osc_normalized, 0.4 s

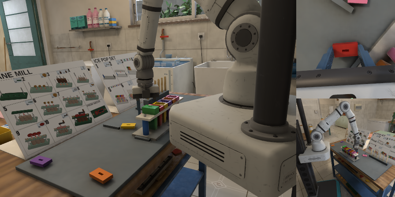R 521 56 852, 1 0 -100, -45 -89 0, 53. Base. Camera -287 516 1171, 83 -49 -26, -52 -86 -5

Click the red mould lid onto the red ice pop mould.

[-0.046, 0.015, 0.359, 0.000, -0.001, -0.097, 0.20, 0.000, 0.000, 0.000]
